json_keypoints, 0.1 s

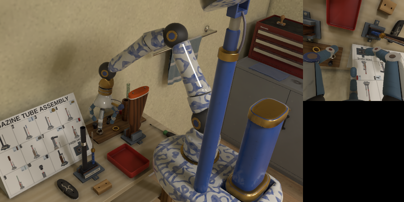R 480 177 178, -1 15 -99, 28 95 14, 70, tips 0 -51 147, 35 20 142, -33 19 141. Base. Camera -488 926 1095, 56 -62 -54, -71 -70 7
{"arm": {"points": [481.2, 158.9, 296.6, 466.9, 134.5, 171.5, 492.5, 220.2, 184.6], "thumb": [0.0, -50.9, 146.6], "index": [34.7, 20.1, 142.1], "middle": [-33.3, 19.3, 141.1]}, "base": [0.0, 0.0, 0.000]}

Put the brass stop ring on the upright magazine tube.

{"arm": {"points": [499.8, 138.6, 283.8, 484.5, 117.6, 160.5, 513.3, 188.5, 168.9], "thumb": [0.0, -40.9, 142.6], "index": [30.7, 17.1, 136.1], "middle": [-29.3, 17.3, 135.1]}, "base": [0.1, 0.1, 0.000]}
